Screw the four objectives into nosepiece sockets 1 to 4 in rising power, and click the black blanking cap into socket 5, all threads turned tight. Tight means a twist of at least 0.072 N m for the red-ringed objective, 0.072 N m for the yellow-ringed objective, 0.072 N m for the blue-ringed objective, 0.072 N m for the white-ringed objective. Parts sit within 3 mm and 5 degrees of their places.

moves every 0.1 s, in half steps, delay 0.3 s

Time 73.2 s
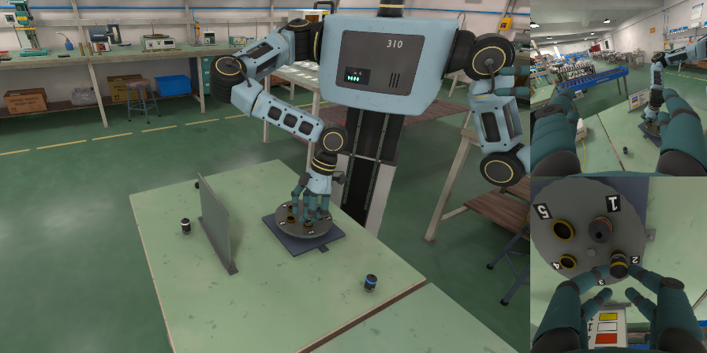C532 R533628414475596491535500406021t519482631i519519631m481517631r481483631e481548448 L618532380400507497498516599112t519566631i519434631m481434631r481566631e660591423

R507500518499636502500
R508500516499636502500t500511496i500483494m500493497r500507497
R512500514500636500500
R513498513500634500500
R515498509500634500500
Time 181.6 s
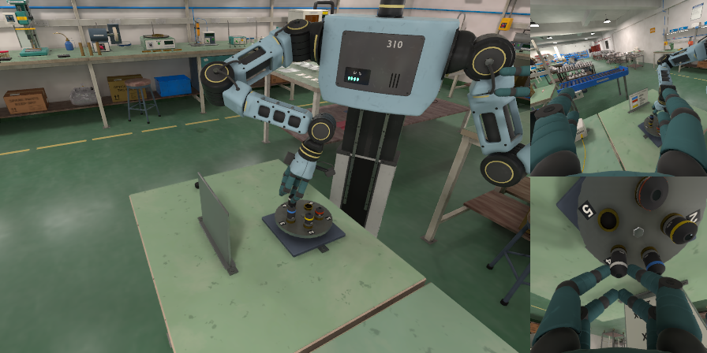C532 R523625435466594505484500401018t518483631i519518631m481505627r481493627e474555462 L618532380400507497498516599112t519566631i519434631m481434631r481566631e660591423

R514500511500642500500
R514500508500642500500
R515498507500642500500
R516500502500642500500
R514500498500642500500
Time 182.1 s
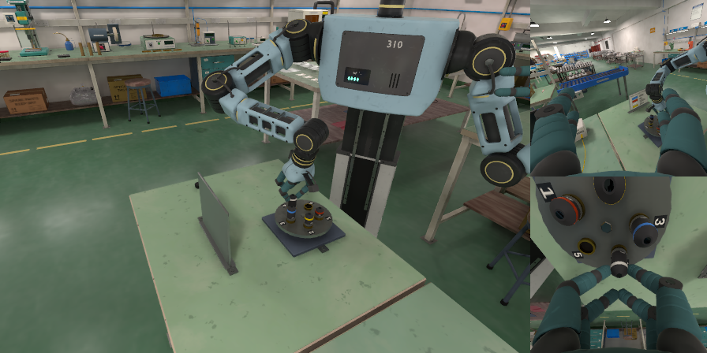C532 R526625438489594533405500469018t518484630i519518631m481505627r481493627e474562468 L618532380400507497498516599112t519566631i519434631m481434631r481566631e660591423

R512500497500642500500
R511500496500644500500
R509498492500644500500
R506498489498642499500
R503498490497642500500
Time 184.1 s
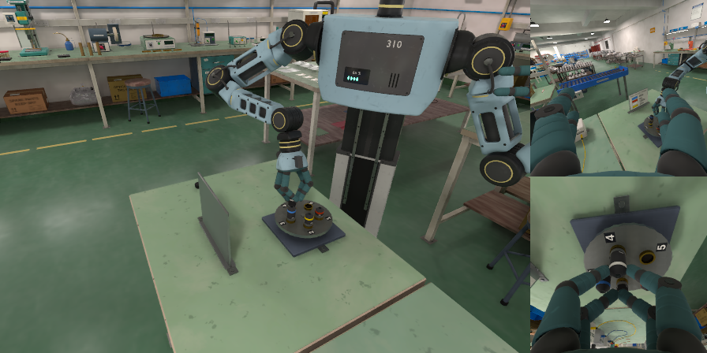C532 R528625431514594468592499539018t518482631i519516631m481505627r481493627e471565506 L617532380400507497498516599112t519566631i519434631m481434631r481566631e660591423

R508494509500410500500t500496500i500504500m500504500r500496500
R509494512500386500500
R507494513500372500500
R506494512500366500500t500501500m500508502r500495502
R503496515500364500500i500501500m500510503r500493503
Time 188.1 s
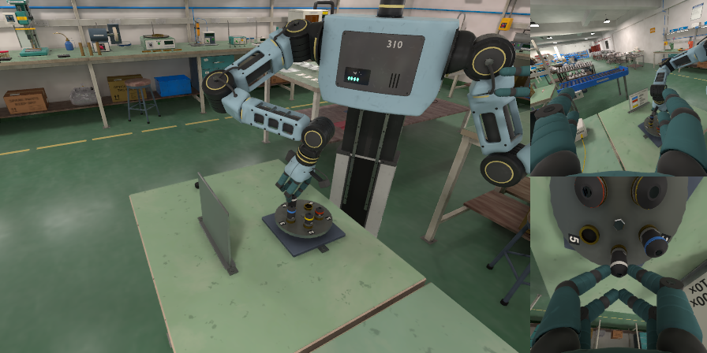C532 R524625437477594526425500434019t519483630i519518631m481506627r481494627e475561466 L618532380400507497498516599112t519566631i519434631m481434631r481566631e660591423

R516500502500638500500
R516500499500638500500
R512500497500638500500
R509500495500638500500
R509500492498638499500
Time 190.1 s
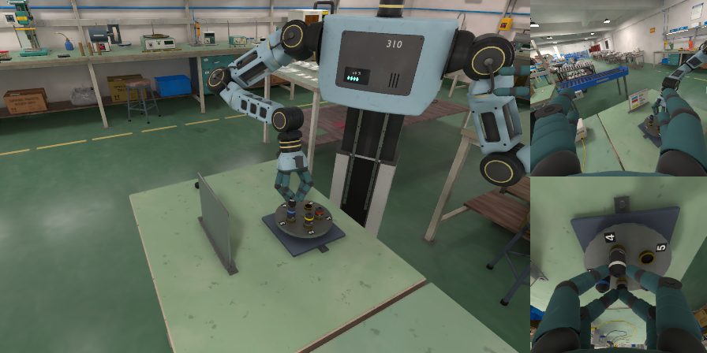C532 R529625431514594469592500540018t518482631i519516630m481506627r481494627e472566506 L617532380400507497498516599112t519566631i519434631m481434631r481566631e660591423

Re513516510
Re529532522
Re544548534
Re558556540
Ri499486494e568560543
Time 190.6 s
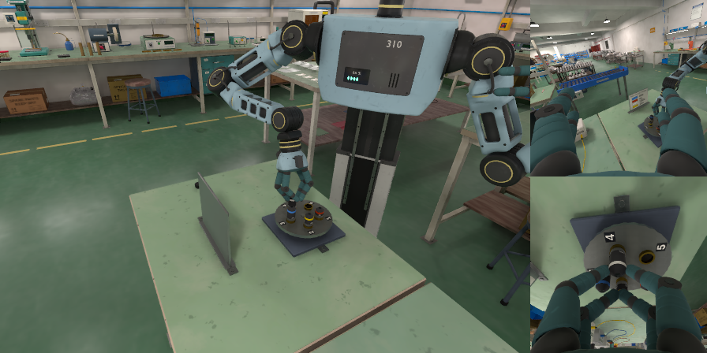C532 R529625431514594468592499540018t518482631i519516631m481506627r481494627e472566507 L617532380400507497498516599112t519566631i519434631m481434631r481566631e660591423

Ri499485494e579560541
Ri499486494e592562541
Ri499486495e590554534
Ri498486495
Ri498486495
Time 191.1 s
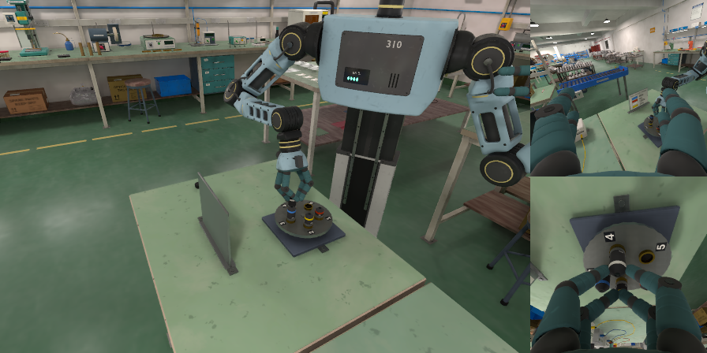C532 R529625431515594468592499540018t518482631i519516631m481506627r481494627e484578515 L617532380400507497498516599112t519566631i519434631m481434631r481566631e660591422

Ri498486495
Ri498486495
Ri498486495
Rt500511496i498486495r500506498
Rt500505498i499493498m500497499r500503499
R500496503t500499500i500501500m500501500r500499500
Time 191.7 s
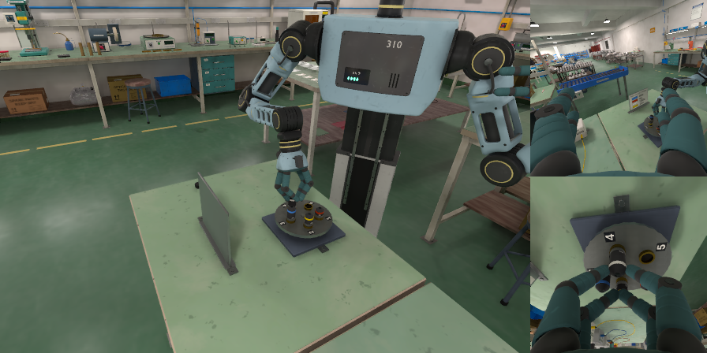C532 R529625431514594468592499540018t518482631i519516631m481506627r481494628e495584519 L617532380400507497498516599112t519566631i519434631m481434631r481566631e660591422

R499488502t500498500i500503500m500502500r500498500
R499478502t500496500i500505500m500504500r500496500
R490472507502496501500t500490500i500511500m500515502r500485502e495496496
R471470515504490501500t500493500i500509500m500517502r500484502
R445480528508480503500m500516502r500485502
R420494542511470506500m500510502r500490502
R400508554512458507500
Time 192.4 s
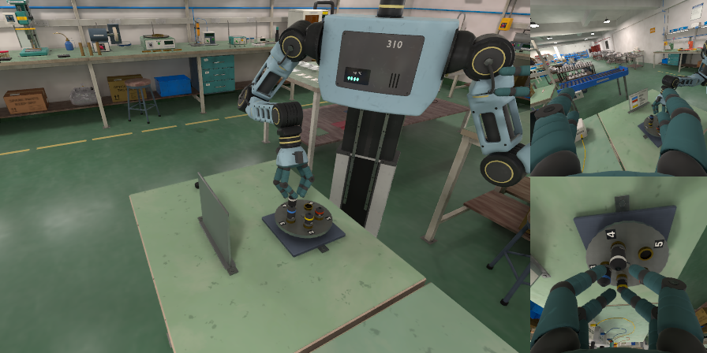C532 R528621431514594469591500541033t518474631i519523631m481514629r481486629e494584519 L618532380400507497498516599112t519566631i519434631m481434631r481566631e660591422

R387518562513450510500m500503501
R382522568511442511500e441392540
R384524572509438515500r500499500e453392537
R387524574506434515500m500501500e469400534
R390524577505432516500r500499500e490426535
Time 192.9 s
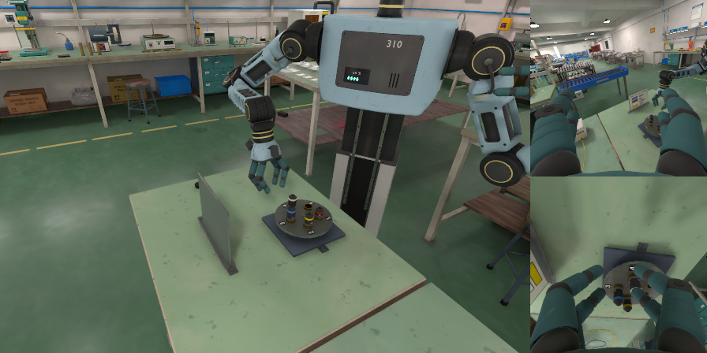C532 R511621440517596479579499561039t518472631i519528631m481527631r481473631e482570526 L617532380400507497498516599112t519566631i519434631m481434631r481566631e660591423

R391524580505432516500e513458543
R388526583505434516500e539502548
R387526584503440515500e555530547
R386528586505444514500e558542540
R395528581506452512500e540528523
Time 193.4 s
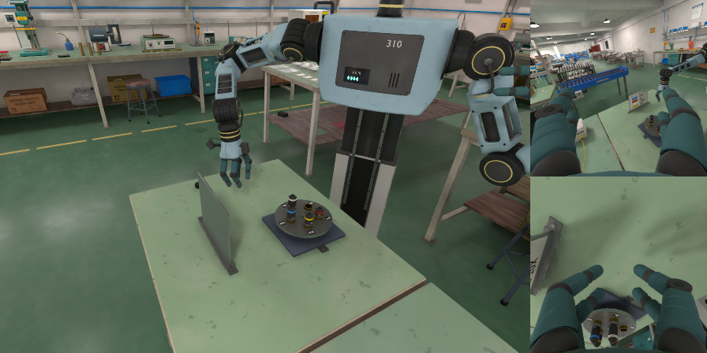C532 R483627458513599493535502594039t518472631i519528631m481528631r481472631e477551534 L617532380400507497498516599112t519566631i519434631m481434631r481566631e660591423

R408528570505462509500
R427526555505474506500
R445522541504484505500
R465516526
R479510517503496502500
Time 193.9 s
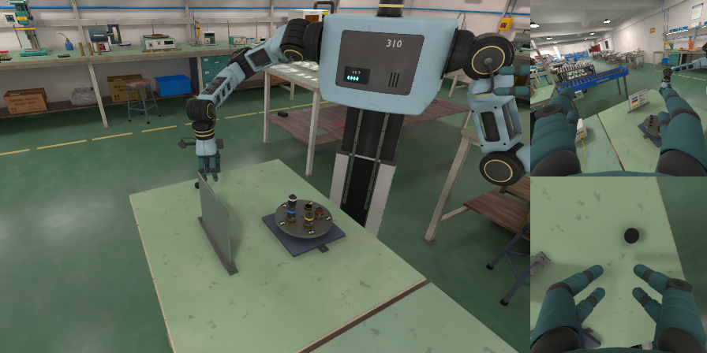C532 R459633475507600499498501600039t518472631i519528631m481528631r481472631e486556542 L617531381400507497498516599112t519566631i519434631m481434631r481566631e660591423

R490506507502498501500
hold
hold
R502500501
hold
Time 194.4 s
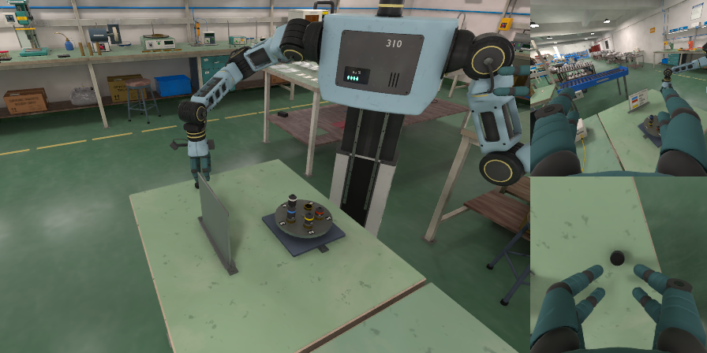C532 R452636480506600501492500600039t518472631i519528631m481528631r481472631e485555541 L617532380400507497498516599112t519566631i519434631m481434631r481566631e660591423

hold
R500516500i500499500m500499500r500501500
R498532499t500504499i500494499m500494499r500506499
R498542499t500503500i500497500m500497500r500503500
R498542499t500504500i500494499m500494499r500506499
R500532500t500501501i500500501m500500501r500500501
R502520501t500503499i500494499m500494499r500506499
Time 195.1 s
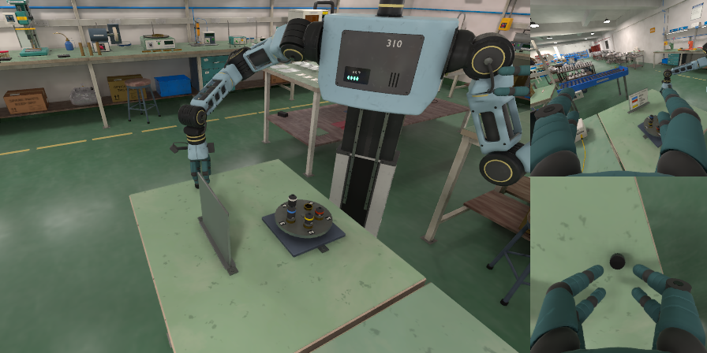C532 R452640480506600501492500600035t518474630i519525631m481525631r481474631e485556540 L617532380400507497498516599112t519566631i519434631m481434631r481566631e660591423

Rt500499500i500502500m500502500r500499500
Ri500502500m500502500
hold
hold
hold
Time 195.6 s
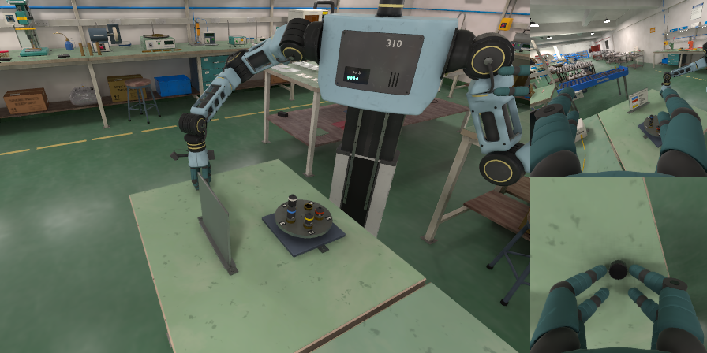C532 R452646479506600501492500600029t518476630i519522630m481522630r481478630e484557538 L617532380400507497498516599112t519566631i519434631m481434631r481566631e660591423

Rt500505500i500495500m500495500r500505500
Rt500511500i500489500m500489500r500511500
Rt500509500i500492500m500492500r500508500
Rt500505499i500492498m500492498r500508498
Rt500511495i500481492m500483493r500516493
Rt500518491i500470484m500474486r500525486
Rt500519491i500470484m500477487r500523487
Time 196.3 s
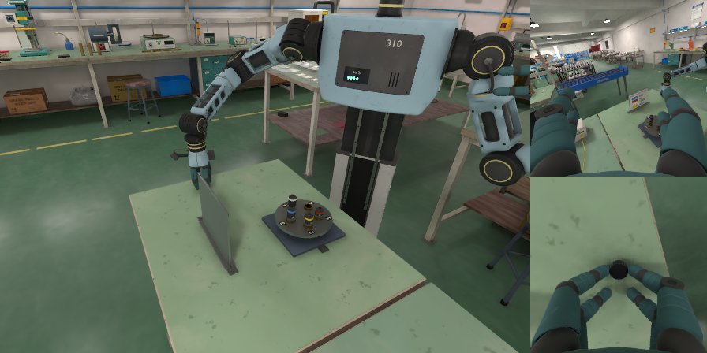C532 R452645479506600501492500600021t518482631i519519631m481517631r481484631e484557538 L617532380400507497498516599112t519566631i519434631m481434631r481566631e660591423

Rt500520491i500468484m500482490r500518490
hold
hold
R502490501
R504480498
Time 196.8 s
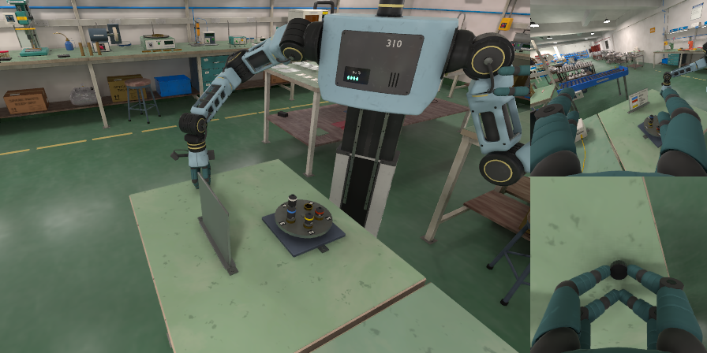C532 R452646479506600501492500600018t518483630i519518630m481505626r481495626e484557538 L617532380400507497498516599112t519566631i519434631m481434631r481566631e660591423

R523472490500494500500
R544468479500488497500
R570468468501482496500
R592470460500476493500
R610474456500470493500
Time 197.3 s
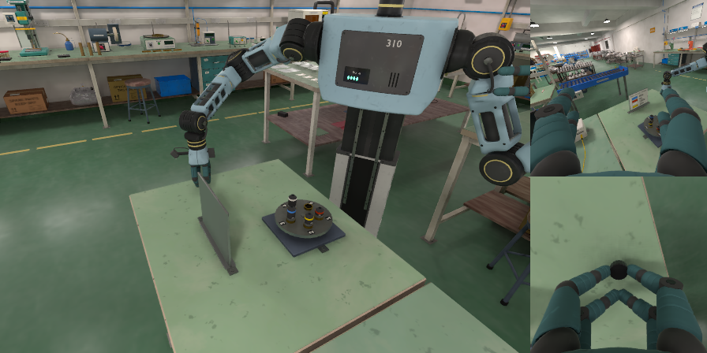C532 R453643479506600501491500600018t518483630i519518631m481505627r481495626e484556539 L617532380400507497498516599112t519566631i519434631m481434631r481566631e660591423

R621476454502466491500
R627478456502464491500
R629480458502462491500
R628480462503460492500
R628480462502458494500e487542455
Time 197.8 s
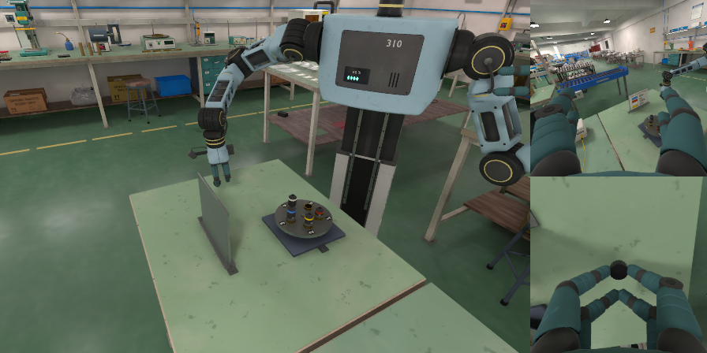C532 R470637471509600503475500597018t518483630i519518631m481505627r481495626e482554538 L617532380400507497498516599112t519566631i519434631m481434631r481566631e660591423

R626480464502456494500e508574453
R629478461501456496500e527598448
R627478456498454499500e537604435
R625476452497454500500
R620478446493454502500e533584402
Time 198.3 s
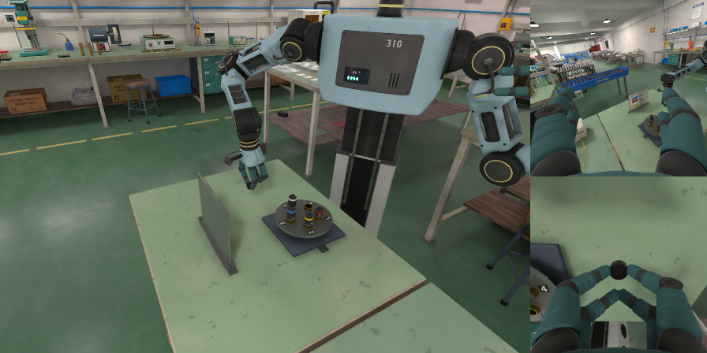C532 R501632462511599509444499583018t518483630i519518631m481505627r481495626e478560529 L617532380400507497498516599112t519566631i519434631m481434631r481566631e660591423

R614478441492454504500e522564383
R599484440491458505500e513542379
R583490445492466504500t501519492i500468483e510526386
R561504456493476502500e503510411
R540514471494486501500e496500439
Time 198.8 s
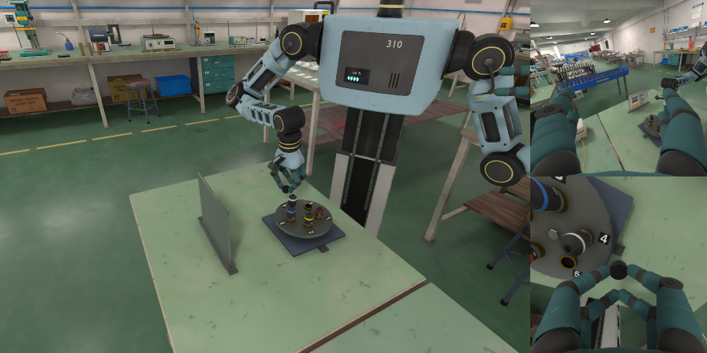C532 R528628450506599510419499559018t518483630i519518631m481505627r481495626e486581510 L618532380400507497498516599112t519566631i519434631m481434631r481566631e660591422

R519516485496494499500e493494467
R508512496e489492484
R500508500
hold
hold
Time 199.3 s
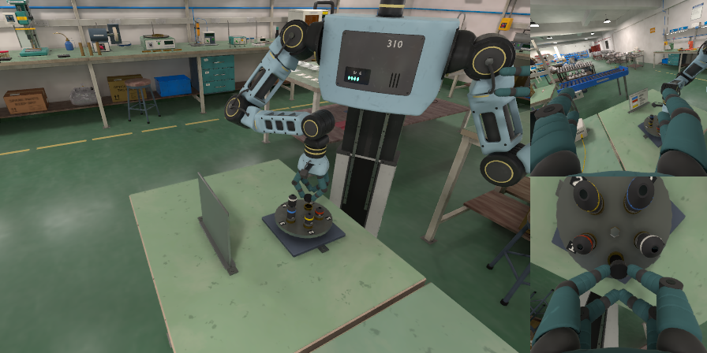C532 R541628441501600506410499543018t519483630i519518631m481505627r481495626e487584491 L618532380400507497498516599112t519566631i519434631m481434631r481566631e660591423

hold
hold
hold
Re492492494
hold
hold
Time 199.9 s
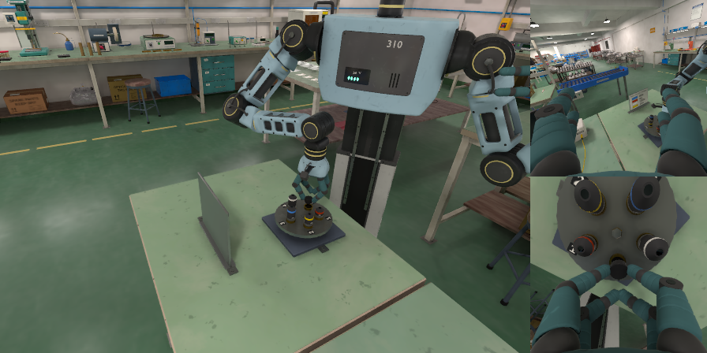C532 R541629441502600505410500543018t519483630i519518631m481505627r481495626e486583491 L618532380400507497498516599112t519566631i519434631m481434631r481566631e660591423

hold
Rt499519492i501468482
hold
hold
R500500503
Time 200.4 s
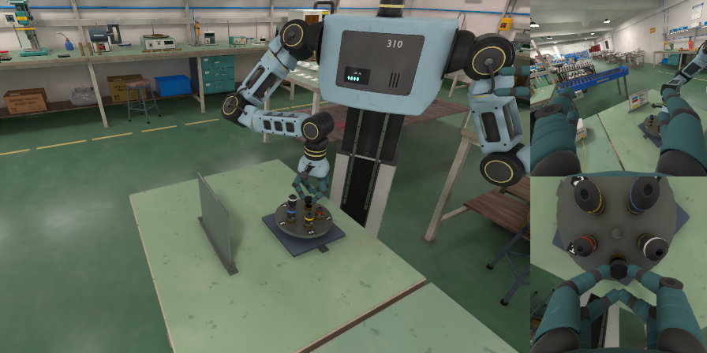C532 R541629441502600505410500543018t519483630i519518631m481505627r481495626e485582490 L618532380400507497498516599112t519566631i519434631m481434631r481566631e660591423

Re493494492
hold
hold
hold
hold
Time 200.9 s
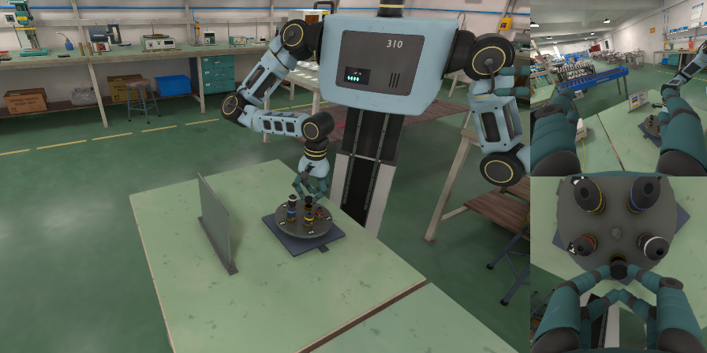C532 R541629441502600505410500543018t518483630i519517631m481505627r481495626e484582490 L618532380400507497498516599112t519566631i519434631m481434631r481566631e660591423

hold
R502506501
R502514501
R502518501
R499516502
R499512502
